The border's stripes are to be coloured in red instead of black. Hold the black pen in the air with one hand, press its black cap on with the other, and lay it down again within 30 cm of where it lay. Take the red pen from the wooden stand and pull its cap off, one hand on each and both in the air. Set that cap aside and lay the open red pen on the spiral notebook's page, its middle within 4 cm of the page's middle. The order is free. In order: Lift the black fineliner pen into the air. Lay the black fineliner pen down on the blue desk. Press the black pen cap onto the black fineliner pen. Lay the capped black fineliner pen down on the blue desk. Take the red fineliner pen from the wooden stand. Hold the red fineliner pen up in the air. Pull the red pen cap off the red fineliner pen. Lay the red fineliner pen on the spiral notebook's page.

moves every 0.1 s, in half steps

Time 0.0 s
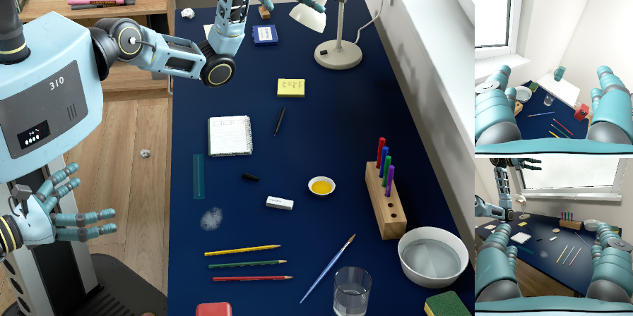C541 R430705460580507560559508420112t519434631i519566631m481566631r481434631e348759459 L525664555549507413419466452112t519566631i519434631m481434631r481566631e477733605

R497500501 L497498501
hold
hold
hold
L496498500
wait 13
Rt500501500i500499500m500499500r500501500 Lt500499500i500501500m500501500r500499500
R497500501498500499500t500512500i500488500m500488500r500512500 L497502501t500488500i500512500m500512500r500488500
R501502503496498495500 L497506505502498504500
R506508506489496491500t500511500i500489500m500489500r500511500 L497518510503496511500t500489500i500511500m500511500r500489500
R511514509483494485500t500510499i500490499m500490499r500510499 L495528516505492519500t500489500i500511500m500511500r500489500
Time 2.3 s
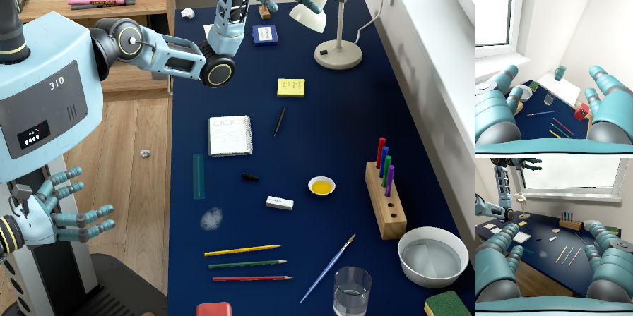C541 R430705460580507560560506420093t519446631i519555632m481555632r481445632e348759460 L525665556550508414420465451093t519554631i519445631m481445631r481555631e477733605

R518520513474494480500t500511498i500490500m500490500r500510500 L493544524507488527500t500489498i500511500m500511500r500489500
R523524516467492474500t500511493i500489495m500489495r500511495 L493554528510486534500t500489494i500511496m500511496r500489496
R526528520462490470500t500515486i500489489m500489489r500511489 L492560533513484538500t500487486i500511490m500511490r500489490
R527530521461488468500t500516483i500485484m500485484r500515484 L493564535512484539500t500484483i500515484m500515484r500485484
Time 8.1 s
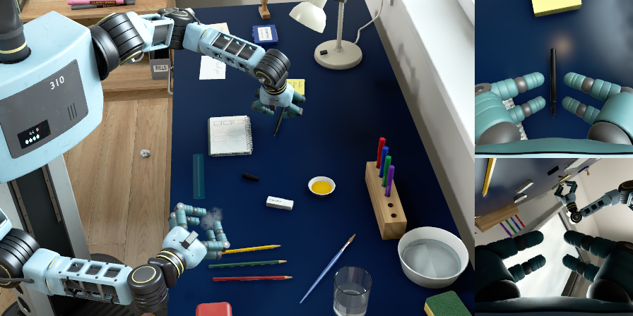C541 R478754493549509587425453547022t519481609i519519609m481519609r481481609e379755470 L519778612511591541596501473022t519519609i519481609m481481609r481519609e451725633

L496544500
L496530500
hold
hold
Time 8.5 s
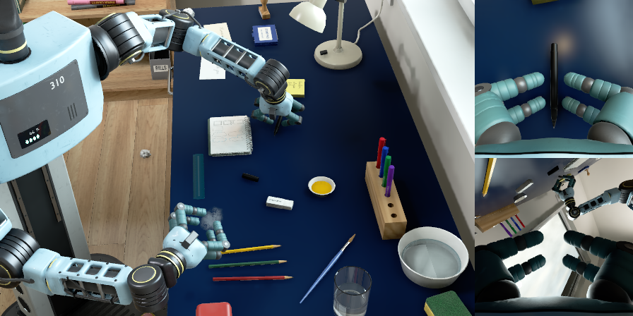C541 R478754493549509587425453547022t519481609i519519609m481519609r481481609e379755470 L519785612511590541597500474022t519519609i519481609m481481609r481519609e451725633

hold
hold
hold
L498502499
L498504499
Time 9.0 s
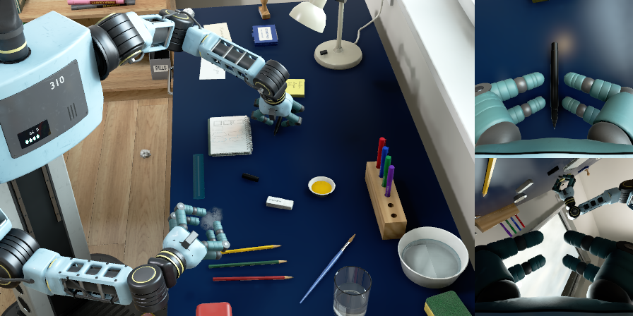C541 R478754493549509587425453547022t519481609i519519609m481519609r481481609e379755470 L519785612511590541597500474022t519519609i519481609m481481609r481519609e450725633

L500508500
L499508502
L497508501
L497498501
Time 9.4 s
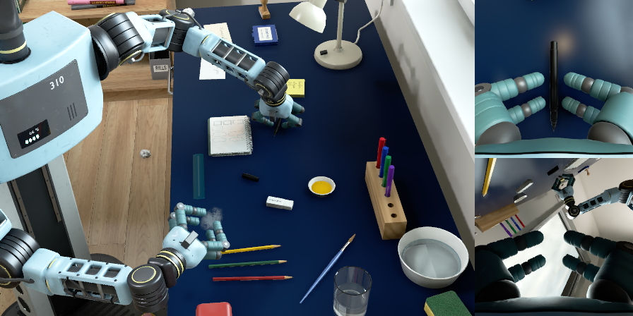C541 R478754493549509587425453547022t519481609i519519609m481519609r481481609e379755471 L519786612511590541597500474022t519519609i519481609m481481609r481519609e451725633

hold
hold
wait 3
Lt500498500i500501500m500501500r500499500
Lt500495500i500505500m500505500r500495500
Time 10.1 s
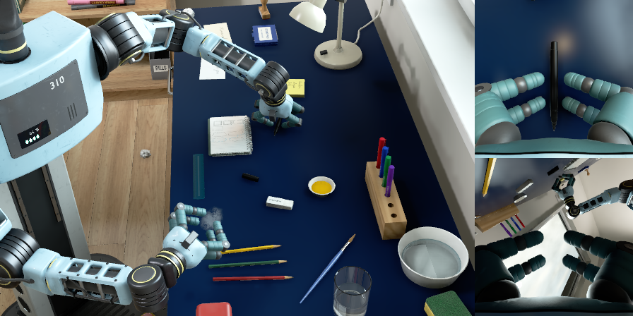C541 R478754493549509587425453547022t519481609i519519609m481519609r481481609e379755471 L519786612511590541597500474021t519518609i519481609m481481609r481519609e451725633

Lt500495500
Lt500495500i500505500m500505500r500495500
Lt500495500i500505500m500505500r500495500
Lt500495500i500505500m500505500r500495500
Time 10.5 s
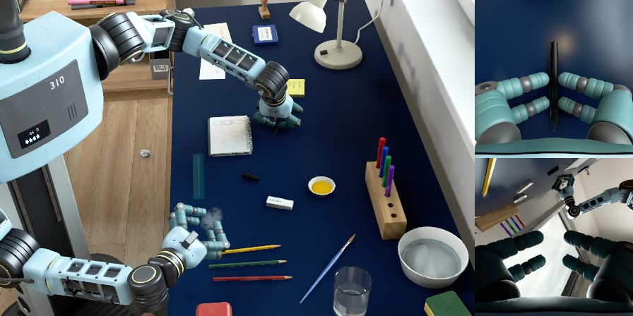C541 R478754493549509587425453547022t519481609i519519609m481519609r481481609e379755470 L519786612511590541597500474008t519512609i519487609m481487609r481513609e451725633

Lt500495500i500505500m500505500r500495500
Lt500495500i500505500m500505500r500495500
Lt500495500i500505500m500499500r500501500
Li500505500
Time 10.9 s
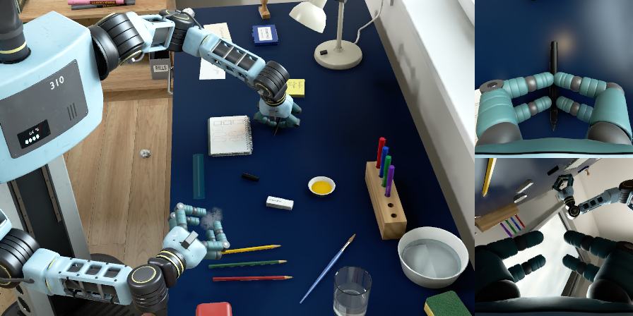C541 R478754493549509587425453547022t519481609i519519609m481519609r481481609e379755470 L519786612511590541597500474000t519506610i519493610m481489610r481512610e451725633

Lt500499499i500501499m500503498r500497498
Lt500500498i500501498m500504498r500496498
hold
Lt500498498i500502498m500504498r500496498
Lt500498499
Lm500504498r500496498
hold
L497494501
R499498502 L498486499
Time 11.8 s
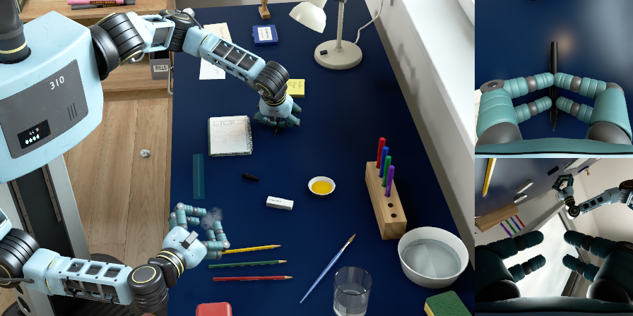C541 R478754493549509587425453547022t519481609i519519609m481519609r481481609e379755471 L519786612511590541597500474000t519506609i519493608m481490609r481510609e451725633

R504498505498498499500 L497468498499498502500
R508498507 L495452492496498502500
R510498511497498498500 L493440480491498504500m500504498
R513498513497498498500 L489438463485498505500r500496498
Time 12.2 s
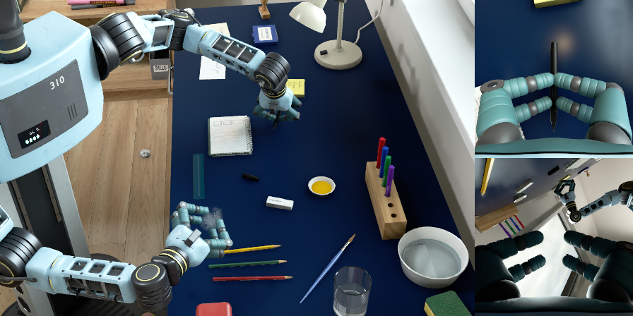C541 R479754494548510587424454547022t519481609i519519609m481519609r481481609e380754470 L519779610510592539597500475000t519506609i519493608m481490609r481510609e451725633

R514498515496496495500 L483442441477496512500e517496494
R517498515 L478452422468494516500e526488495
R517498515495496497500 L474460406461492519500e535474495
R517498515497496498500 L473466396458490520500e538474495
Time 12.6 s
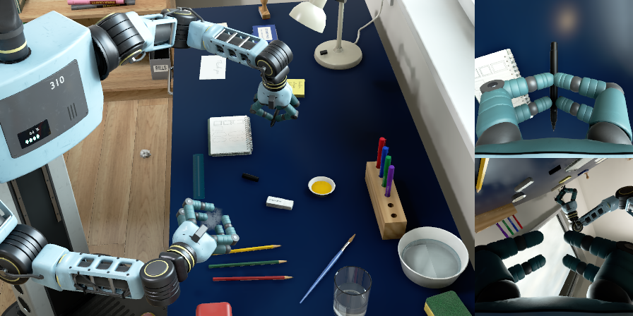C541 R482754496546511588423456546022t519481609i519519609m481519609r481481609e383753471 L515772598502597523597504477000t519506609i519493608m481490609r481510609e454724632

R516496516495496497500 L471468392457490521500e537478492
R514496515 L470470389456490523500t500499499i500501499e538476490
R512498514497498498500 L470472389454490524500e534480490
R511500513 L470472389454490524500
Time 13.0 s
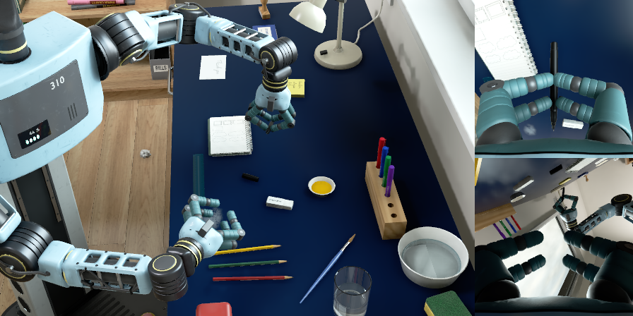C541 R485754499545512589421458545022t519481609i519519609m481519609r481481609e386751471 L511767580489599500598511481000t519506608i519493608m481490610r481510609e459720631

R509500512 L470472389454490524500
R506500513 L470472389454490524500
R505500512 L470472389454490524500
R503500511 L470472389454490524500
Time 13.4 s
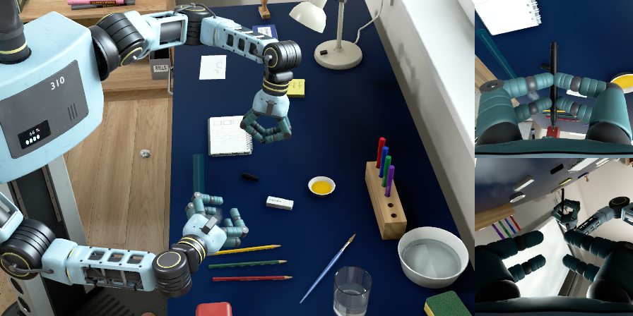C541 R486754501545512589421459545022t519481609i519519609m481519609r481481609e388750472 L506763563478595476597518482000t519506608i519493608m481490610r481510609e463719629

R502500513 L470472389455492525500
R502500513 L470474389454492526500
R502500513 L470474389454490526500
R503500511 L470474389454490526500
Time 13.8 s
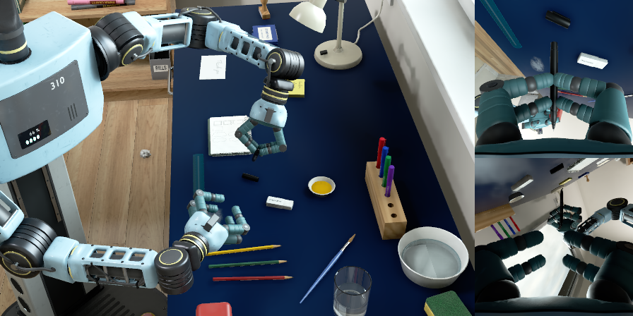C541 R487755503545512589421458546022t519481609i519519609m481519609r481481609e388750473 L502759545467583454594527481000t519506608i519493608m481490610r481510609e467720626

R505500512 L470474389455490525500
R505500512 L470474389455490525500
R505500512 L470476389455490525500
R503500511 L468476388454490526500e503560455
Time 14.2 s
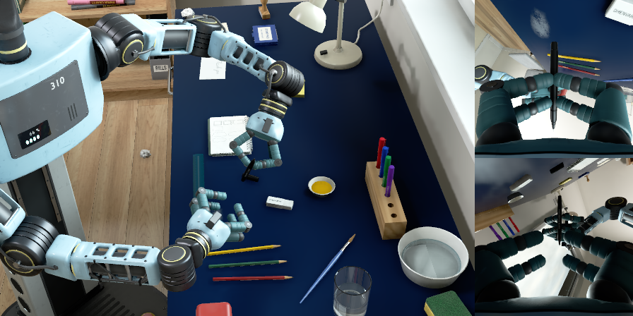C541 R488755505545512589421458545022t519481609i519519609m481519609r481481609e389750474 L497755527460565435591535478000t519506608i519493608m481490610r481510609e470724622

R503500511 L468476388455492525500e498570448
R503500511 L471476392457492526500
R502500513 L473478403462494522500
R502500513e505496496 L476482419468494518500
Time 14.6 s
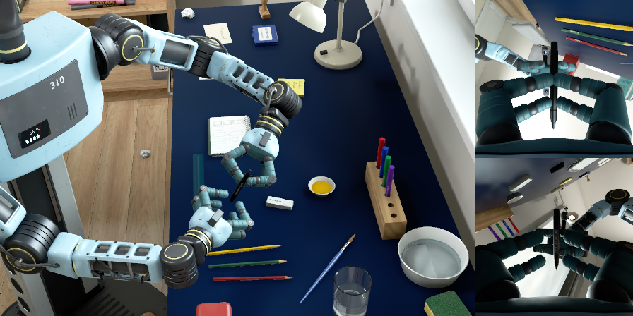C541 R489755506545512589421458546022t519481609i519519609m481519609r481481609e389749474 L493751511455543422587541473000t519506608i519493608m481490610r481510609e470734614

R504500514e505496491 L482488440477494512500
R503500511e504494489 L487492462483496509500
R504500509e506496494 L493496480
R502500508
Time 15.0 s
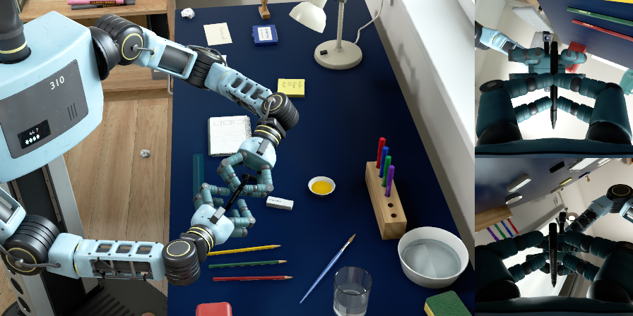C541 R490755508545512589421458545022t519481609i519519609m481519609r481481609e390749473 L491750505454534418585543471000t519506608i519493608m481490610r481510609e468739609

hold
R498498503
hold
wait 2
R500498500t500505500i500495500m500495500r500505500
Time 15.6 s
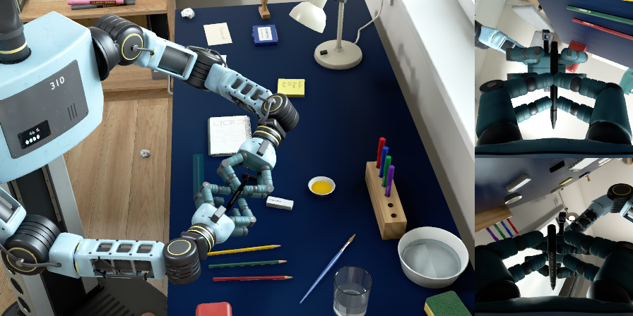C541 R490755509545512589421458546022t519481609i519519609m481519609r481481609e390749473 L491750504455534417585543471000t519506608i519493608m481490610r481510609e468740609

hold
R500498500500498500500t500505500i500495500m500495500r500505500
Rt500505500i500495500m500495500r500505500
R498500499t500505500i500495500m500495500r500505500
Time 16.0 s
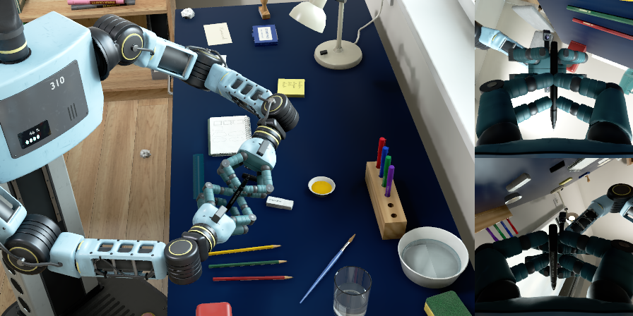C541 R491755509544512589421458545011t519487609i519514609m481514609r481486609e391748473 L491750504455534417585543471000t519506608i519493608m481490610r481510609e468740609

Rt500505500i500495500m500495500r500505500
Rt500501499i500499499m500499499r500501499
Rt500502498i500497497m500497497r500503497
R497498501
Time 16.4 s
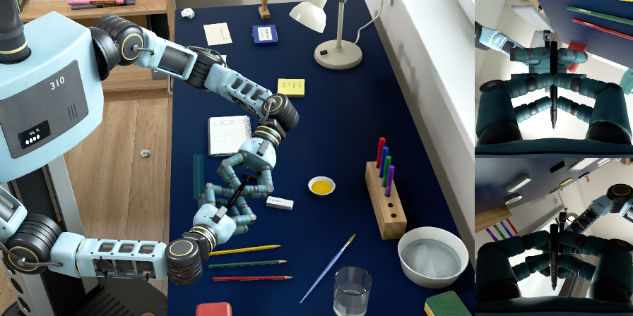C541 R491756509544512589421458545007t519489609i519512610m481512609r481488609e391748473 L491750504455534417585543471000t519506608i519493608m481490609r481510610e468740609

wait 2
Lt500501500i500500499m500503498r500497498
Lt500506500i500495500m500498499r500502499
Lt500511501i500490501m500493500r500507500
Lt500512500i500489501m500491499r500508499
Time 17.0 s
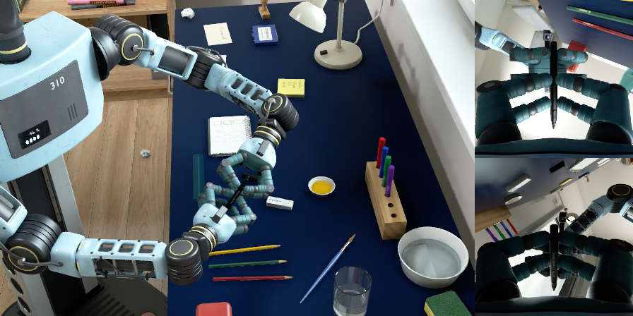C541 R491756509544512589421458545007t519489609i519512609m481512609r481488609e391748473 L491750504455534417585543471006t519511609i519489608m481488609r481512609e468740609

Lr500507500
Lt500504500m500496500
hold
hold
L498498503
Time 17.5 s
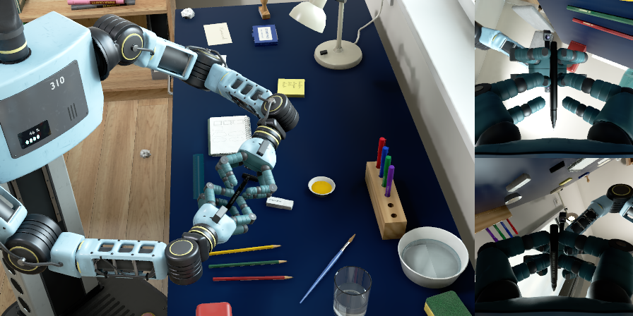C541 R491756509544512589421458545007t519489609i519512609m481512609r481489609e391748473 L491750504455534417585543471022t519519609i519481609m481481609r481519609e468740609

L499496506
L505492515
L513486526
L519484539502500497500
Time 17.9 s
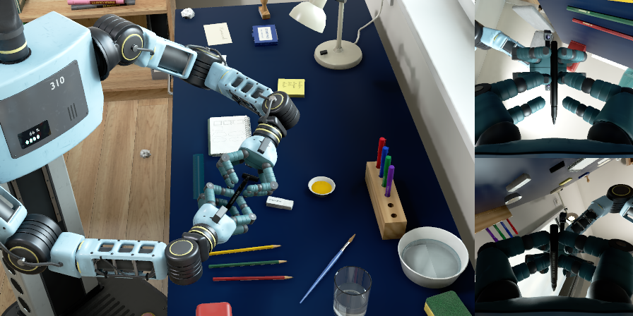C541 R491756509544512589421458545007t519489609i519512609m481512609r481489609e391748473 L492749506455534417585543471022t519519609i519481609m481481609r481519609e468739610

R497498501499502502500 L523482551501502494500
R497500501498502503500 L521486554501506487500
R496502500496504507500 L519492551502510478500
R495502501494504510500 L511502544502514469500
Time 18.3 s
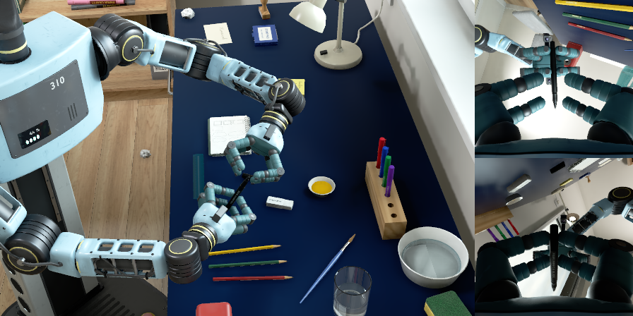C541 R491756509545514588422457546007t519489609i519512609m481512609r481489609e390748473 L496747514455537419587538469022t519519609i519481609m481481609r481519609e468735614

R495504501492506514500 L506510536504518461500
R495504501491506516500 L504514533505520456500
R495504501490508517500 L502518532504522454500
R495504501490508517500 L501518531504522454500
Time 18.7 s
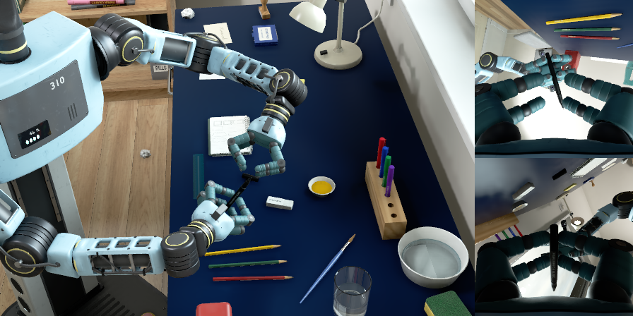C541 R490757509546522586427454551007t519489609i519512609m481512609r481489609e389749472 L498749520457548424590519461022t519519609i519481609m481481609r481519609e469732616

R494506503490508517500 L499520530504524454500
R495506501491508520500 L499518530506524455500
R494504503491508520500 L502520529508526456500
R495504501491508520500 L502518529508528456500
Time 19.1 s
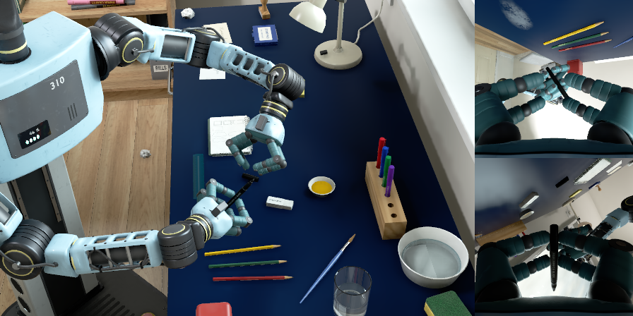C541 R490758509547531583435449556007t519489609i519512609m481512609r481489609e388750471 L498753525461560431586498450022t519519609i519481609m481481609r481519609e468730619

R495506501490508517500 L502520529507530457500
R495506501490508517500 L499518530508530458500
R495506501490508517500 L499520530507532460500
R495504501489508519500 L499518530509532461500
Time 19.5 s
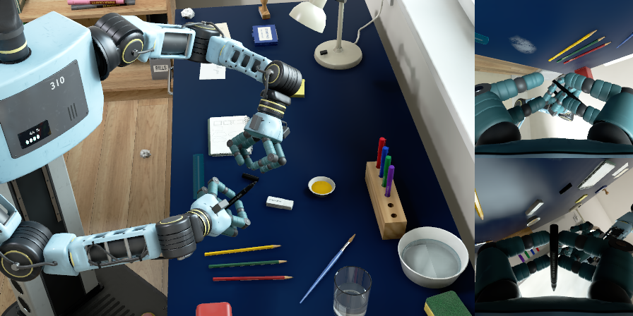C541 R489759509547540579443446562007t519489609i519512609m481512609r481489609e388750470 L499756529465571439575482436022t519519609i519481609m481481609r481519609e468727621

R494506503489508519500 L501520531509534461500
R495504501489508519500 L502520529511534462500
R494504503490510517500 L502520529510536464500
R495504501490510517500r500502499 L500520528511536465500
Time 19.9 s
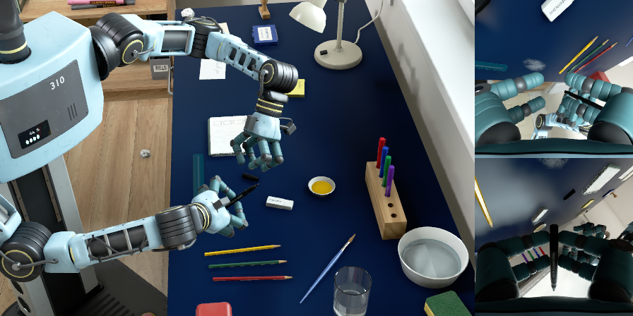C541 R489761510546549574451445568007t519489609i519512609m481512609r481489609e388749469 L499760534471581449557472423022t519519609i519481609m481481609r481519609e469725622

R495506501490512517500 L499518530513538466500
R494506503490512517500 L499518530512538468500
R494506503490512517500 L499520530514538469500
R494506503491512516500 L500520528513540470500
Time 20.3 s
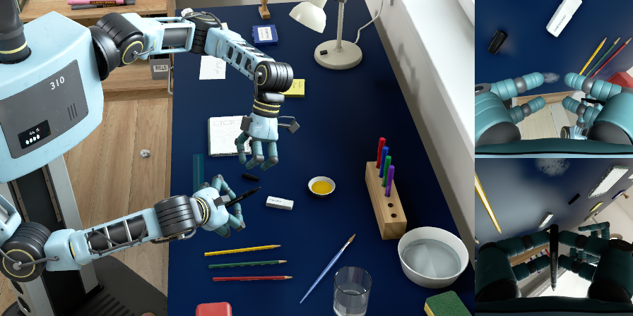C541 R488762510546558568461444573007t519489609i519512609m481512609r481488609e389748469 L500763539476589460534469411022t519519609i519481609m481481609r481519609e469722624

R495506501491512516500 L502520529515540471500
R495506501489512514500 L502520529516542472500
R496504502489514514500 L502520529516542472500
R496504502489514514500 L499520530517542475500
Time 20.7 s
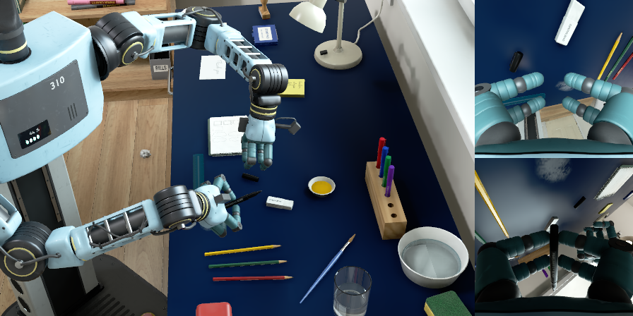C541 R488763510545565561471446579007t519489609i519512609m481512609r481488609e389748468 L501767544483594472508473404022t519519609i519481609m481481609r481519609e470719624

R495504504488514516500 L499520530516542477500
R494506503490512517500 L499520530518542478500
R494506503490512517500 L499520530519544479500
R495506501491512516500 L500520528520544482500
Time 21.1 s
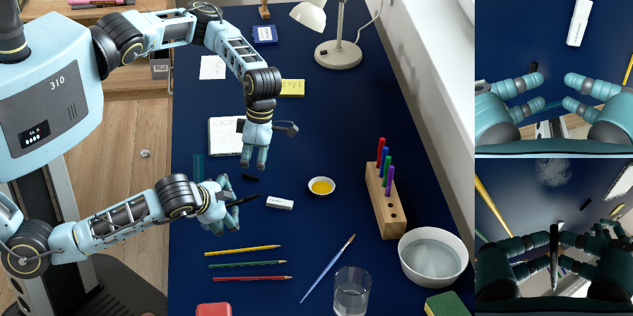C541 R487764511543572554482448583007t519489609i519512609m481512609r481488609e391746469 L501770549490598484483482403022t519519609i519481609m481481609r481519609e470716625

R495506501489512514500 L500520528520544482500
R496504502489512514500 L501518526519540483500
R495504504490510513500 L500516523515536486500
R496502502494508510500 L499510518513528489500
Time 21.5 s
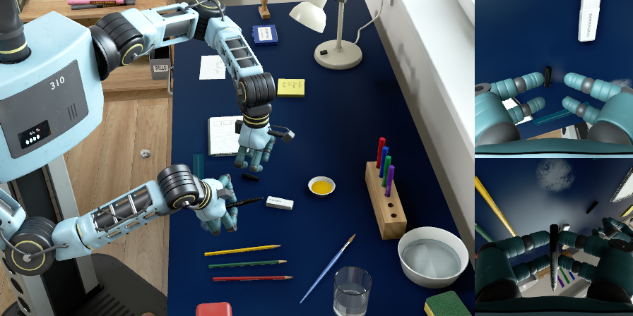C541 R487766511540578547491452587007t519489609i519512609m481512609r481488609e393745470 L502774553497600496460495408022t519519609i519481609m481481609r481519609e472712625

R496502502496506507500 L497508512509518493500
L498504508506510494500
hold
L499498502501502498500
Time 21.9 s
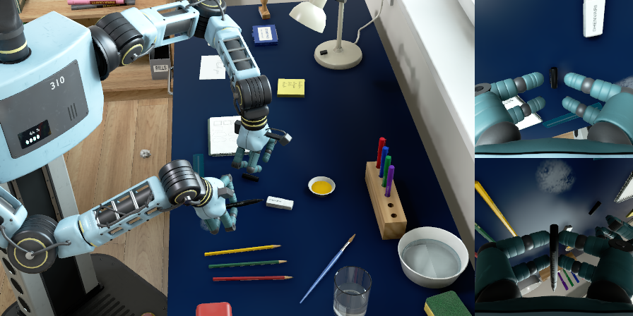C541 R487766511539581545495453588007t519489609i519512609m481512609r481488609e394744470 L502775555500600500453500412022t519519609i519481609m481481609r481519609e473710625

L497498501
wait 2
L497504501
L497512501
L497528501
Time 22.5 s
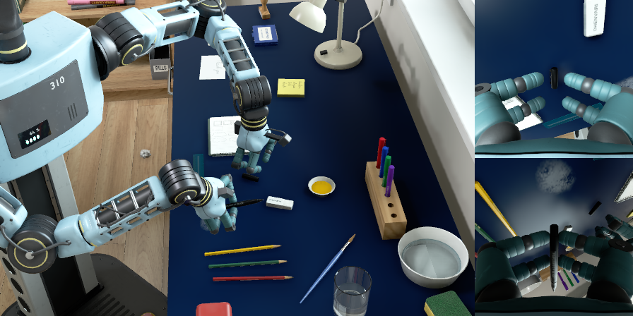C541 R487766511539581545495453588007t519489609i519512609m481512609r481488609e394744470 L502776555500600500453500412022t519519609i519481609m481481609r481519609e473710625

L498544499e507502492
L497558498e506512490
L497560498
L497550498
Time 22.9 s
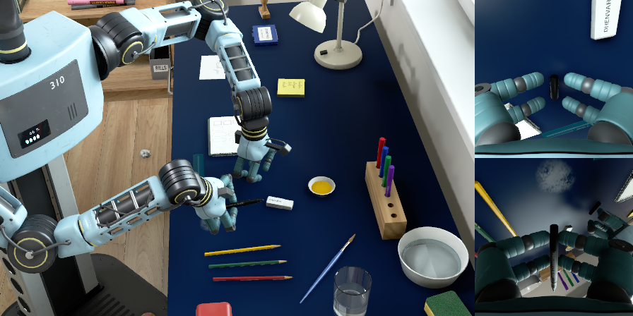C541 R487766511539581545495453588007t519489609i519512609m481512609r481488609e394744470 L502784555500600500453500412022t519519609i519481609m481481609r481519609e474711624

L497534498
L497518498
hold
hold
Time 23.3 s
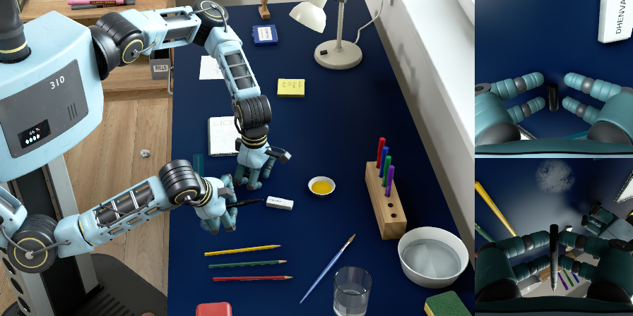C541 R487766511539581545495453588007t519489609i519512609m481512609r481488609e394744470 L502788555500600500453500412022t519519609i519481609m481481609r481519609e473715623

hold
hold
Lt500495500i500505500m500505500r500495500
hold
Lt500495500i500505500m500505500r500495500
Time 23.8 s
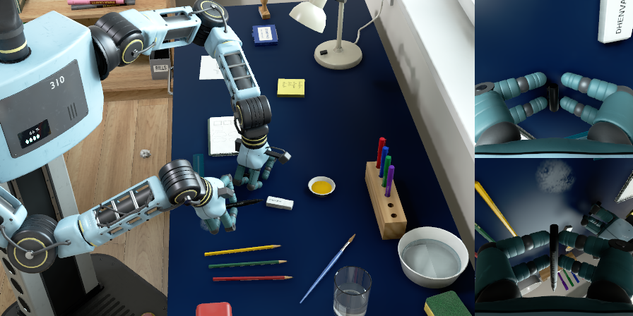C541 R487766511539581545495453588007t519489609i519512609m481512609r481488609e394744470 L501788554500600500453500412015t519515609i519484609m481485609r481516609e473715623

Lt500495500i500505500m500505500r500495500
Lt500495500i500505500m500505500r500495500
Lt500495500i500505500m500500499r500500499
Lt500495500i500505500m500499499r500501499
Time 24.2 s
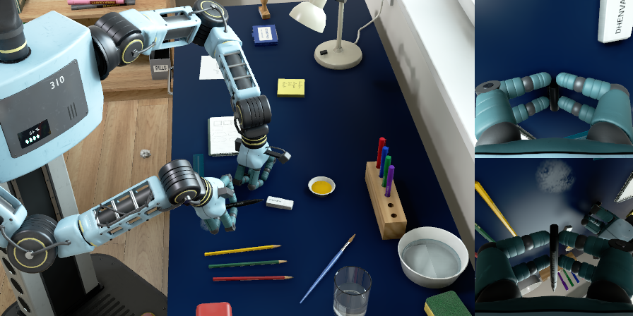C541 R487766511539581545495453588007t519489609i519512609m481512609r481488609e394744470 L501788554500600500453500412004t519509609i519490609m481486610r481514610e473715623

Lt500495500i500505500r500501499
Lt500495500i500505500
Lt500500499i500501499m500502499r500498499
Lt500500499i500501498m500503499r500497499
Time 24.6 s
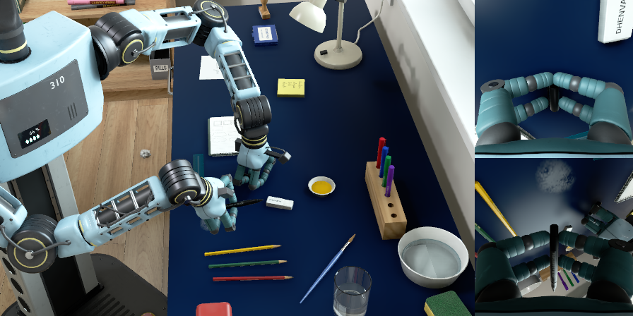C541 R487766511539581545495453588007t519489609i519512609m481512609r481488609e394744470 L501788554500600500453500412000t519506609i519493609m481486609r481514609e473715623

hold
Lt500498499i500503498m500505498r500495498
Lt500496498i500505497m500507497r500494497
Lt500499499i500502499m500503499r500498499
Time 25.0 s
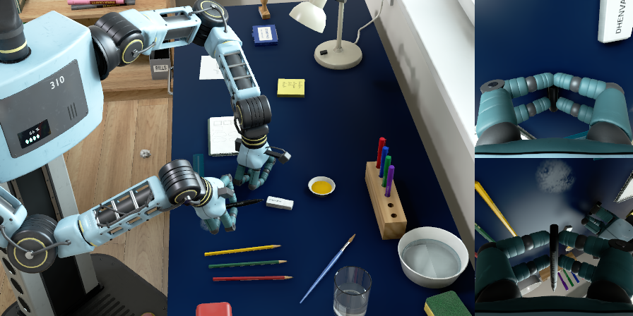C541 R487766511539581545495453588007t519489609i519512609m481512609r481488609e394744470 L501788554500600500453500412000t519506608i519493608m481489608r481511608e473715623

hold
hold
L497494501
L497488501
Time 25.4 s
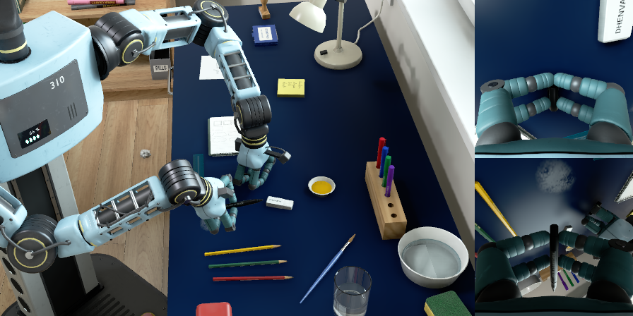C541 R487766511539581545495453588007t519489609i519512609m481512609r481488609e394744470 L501788555500600500453500412000t519506608i519493608m481489608r481511608e473715623

L498472499
R498498499500502500500 L501454494498500499500
L508436482494498499500
R499498502 L513426466488496497500
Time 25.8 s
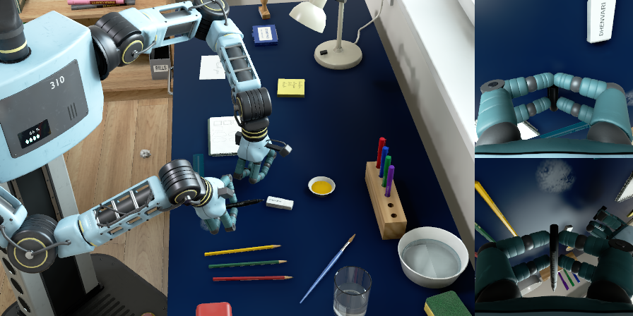C541 R487766511539581545496453588007t519489609i519512609m481512609r481488609e394744470 L502781553500600499453499412000t519506608i519493608m481489608r481511608e474711623

R499498502502502501500 L525426443482494494500e511512486
R501498503502504501500 L534430423476492493500e512544472
L543434403470492492500e515570455
R500498500503504499500 L547438393467492490500
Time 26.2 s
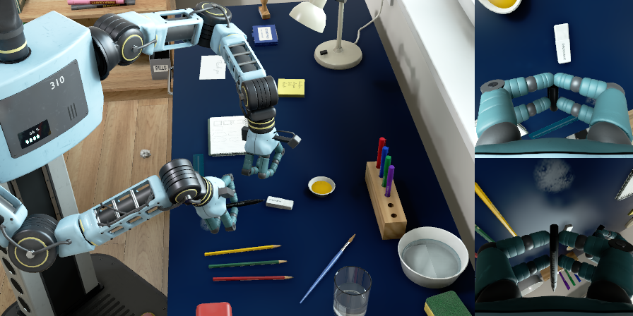C541 R487766511539581545497453588007t519489609i519512609m481512609r481488609e394744470 L508770541504599486457489411000t519506608i519493608m481489608r481511608e476715620

R499498502 L548440387465490489500
R499498502503504499500 L549440385464490490500
L549440385462490489500
R499498502502504501500 L549442385462490489500
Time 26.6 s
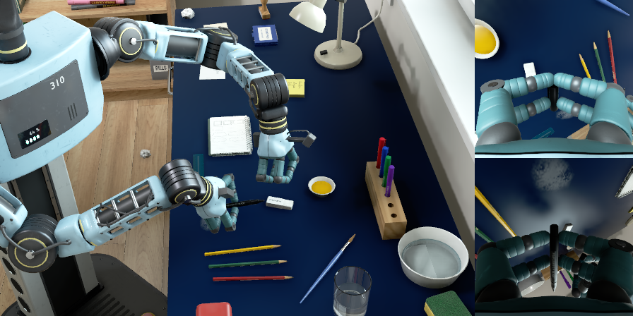C541 R488766511540580545499451587007t519489609i519512609m481512609r481488609e394745471 L516761523510594468460474412000t519506608i519493608m481489608r481511608e479725610

R499498502t500502498m500498499 L548442387462490489500
R501498503 L546444390464490490500
R499498502500502500500 L535452405467492492500
L519464421472494493500
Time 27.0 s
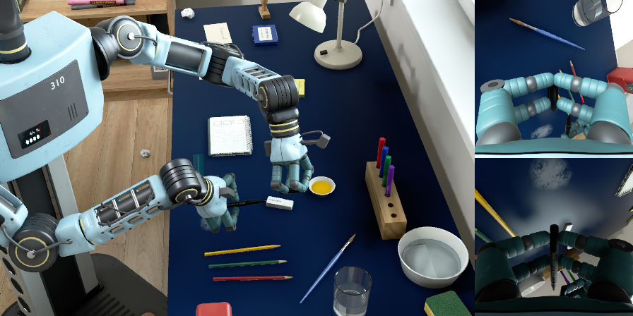C541 R488766512540580545500451587007t519489608i519512609m481512609r481488609e394745471 L524753506516586452463460416000t519506608i519493608m481489608r481511608e483730598

R497498501500502500500 L498480448478494494500e496522472
L478494471
L467504490492498498500
L463510499
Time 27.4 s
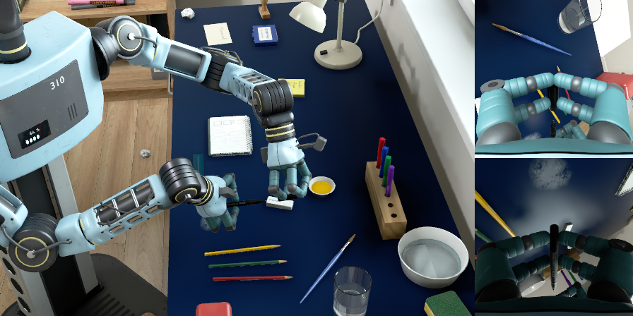C541 R488766512540580544501451587007t519489608i519512609m481512609r481488609e394745471 L521751500518582446464454419000t519506608i519493608m481489608r481511608e482733595

R498498499 L470510503
L479508504
hold
L492500502
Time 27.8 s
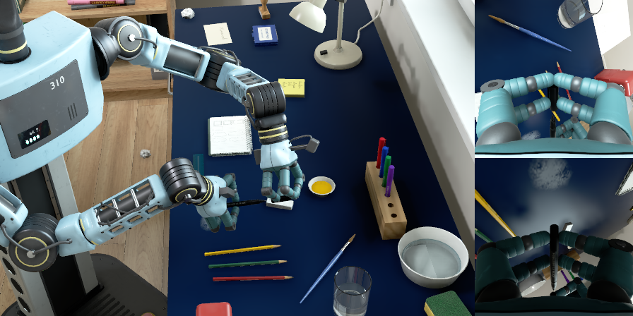C541 R488766512540580544501451587007t519489608i519512609m481512609r481488609e394744471 L518753501518582445464454419000t519506608i519493608m481489608r481511608e480734597

Li500501499
R497498501
hold
Li500502499
hold
L497500501
L495502501
